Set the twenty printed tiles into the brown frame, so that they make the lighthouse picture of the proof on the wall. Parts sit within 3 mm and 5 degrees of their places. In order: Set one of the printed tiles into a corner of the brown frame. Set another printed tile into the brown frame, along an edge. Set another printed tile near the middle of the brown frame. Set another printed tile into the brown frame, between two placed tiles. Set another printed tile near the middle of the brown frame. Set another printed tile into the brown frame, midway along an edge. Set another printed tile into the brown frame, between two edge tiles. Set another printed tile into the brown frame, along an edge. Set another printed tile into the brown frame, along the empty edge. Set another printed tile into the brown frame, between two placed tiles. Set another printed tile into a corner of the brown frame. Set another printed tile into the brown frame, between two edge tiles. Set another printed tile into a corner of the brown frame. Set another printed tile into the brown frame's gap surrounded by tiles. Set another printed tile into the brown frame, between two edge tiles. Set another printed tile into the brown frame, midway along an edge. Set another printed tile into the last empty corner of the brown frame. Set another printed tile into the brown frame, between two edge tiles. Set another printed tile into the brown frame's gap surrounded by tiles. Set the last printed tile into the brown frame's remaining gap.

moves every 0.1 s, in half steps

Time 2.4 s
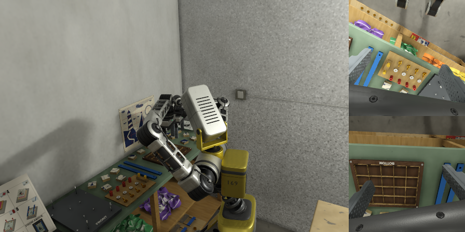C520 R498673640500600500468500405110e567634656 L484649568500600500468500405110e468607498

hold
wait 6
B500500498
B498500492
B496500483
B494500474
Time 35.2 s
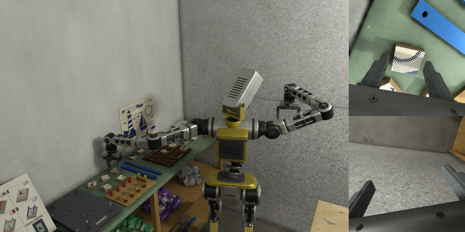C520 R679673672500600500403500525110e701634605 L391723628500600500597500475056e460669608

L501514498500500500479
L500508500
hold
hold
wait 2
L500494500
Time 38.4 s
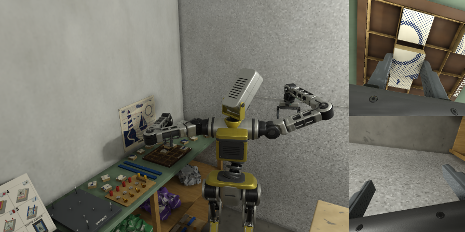C520 R679673672500600500403500525110e701634605 L477718692500600500583500444045e454668623

hold
hold
L500508500
L500516500
L500522500
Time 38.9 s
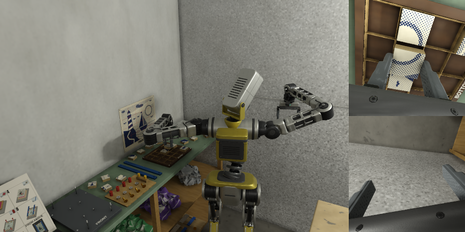C520 R679673672500600500403500525110e701634605 L477720692500600500583500444045e454668624

L500524500
L500520500
L499512502500500500511
L500506500
hold
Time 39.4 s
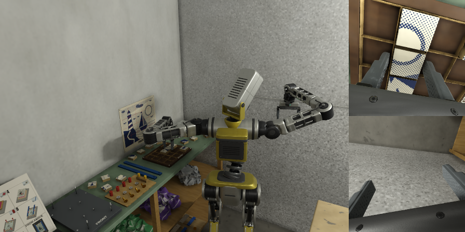C520 R679673672500600500403500525110e701634605 L477724692500600500583500443056e454667624

L500500500
L500498500
L500492500
L502484501
L502470507
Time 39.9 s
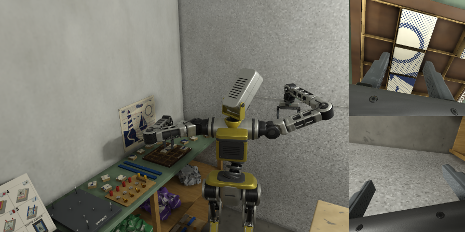C520 R679673672500600500403500525110e701634605 L477722692500600500583500444056e454667624

L503462515
L508470539501502498500e492504547
L514484567502506497500e487502571
L518496590504508498500e489494595
L522500606505508497500
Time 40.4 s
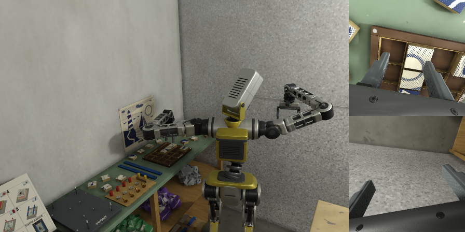C520 R679673672500600500403500525110e701634605 L480716709502600502580500440056e451667638

L525500614505508497500
L527500615505508497500
L525500614506508495500
L524500615506508495500
L524500615506510495500
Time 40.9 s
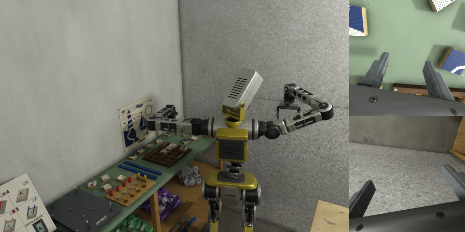C520 R679673672500600500403500525110e701634605 L486716737506600506576499435056e455663667

L524500615508510496500e543490592
L523502614507508498500e550488589
L522502611505508497500e556490587
L519504599505508497500
L514508579505506497500
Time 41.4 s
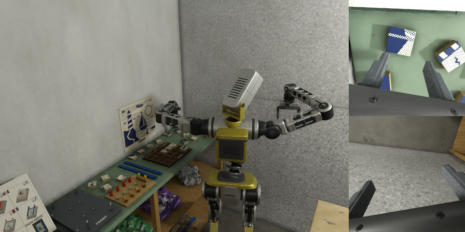C520 R679673672500600500403500525110e701634605 L493717767510599509570499429056e469661692

L509506550
L503504525
hold
hold
hold
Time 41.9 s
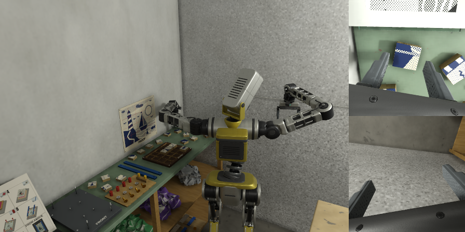C520 R679673672500600500403500525110e701634605 L494718774512599510569500428056e474662697

L500500500
L500502500
L500512500
L500522500500498500500
L502530501
L503534500
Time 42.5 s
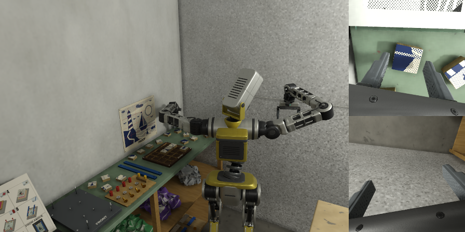C520 R679673672500600500403500525110e701634605 L494722774511599511570500428056e474663697

L500526500
L498514499500498500479
L500506500
hold
hold
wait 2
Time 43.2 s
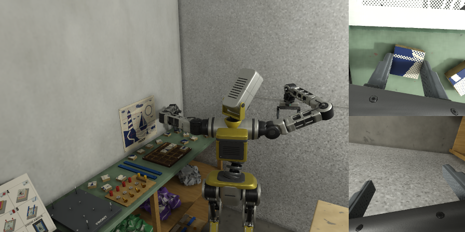C520 R679673672500600500403500525110e701634605 L494726774511599511570500429045e474664697

L500494500
L500482500500502500500
L499460494500504500500
L496450482500506500500
L493462454500518500500
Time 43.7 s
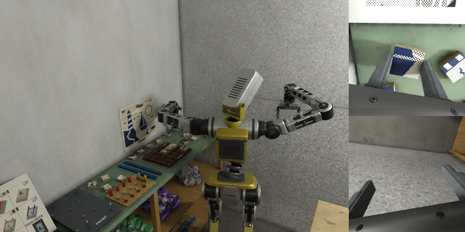C520 R679673672500600500403500525110e701634605 L494717771512599511567500426045e473662696

L489480426500530500500
L483492398500540500500
L481498378500548500500
L481500368498552499500
L482500367498554499500
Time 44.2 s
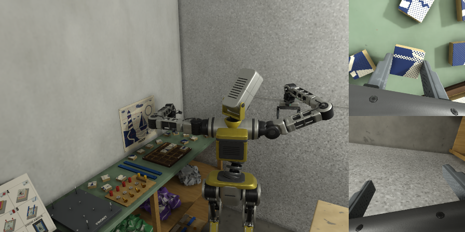C520 R679673672500600500403500525110e701634605 L489716741515599506532501405045e457663673

L482502367498554499500
Re500500500 L481502366497554500500e473514388
L481500366497554500500
L482500367498554499500
L481500366498554499500e504514374
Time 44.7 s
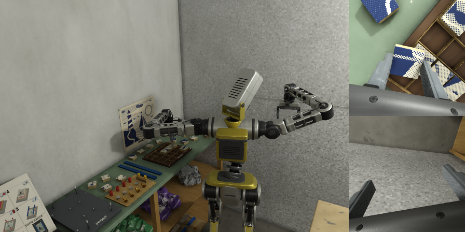C520 R679673672500600500403500525110e701634605 L485716708515599499487501401045e451666641

L479502367498554499500e518516377
L480502376497550500500e527514381
L483502388497544500500e534506395
L488506417497534500500
L492508448498522499500e523490452
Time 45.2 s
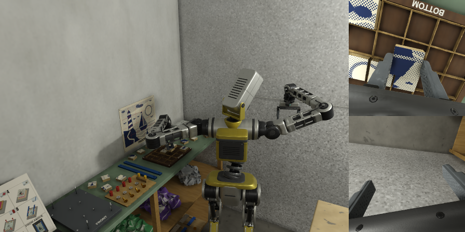C520 R679673672500600500403500525110e701634605 L480717677513599492446500416045e458669612

L494506475e512480471
L497504490500504500500e505480494
hold
hold
hold
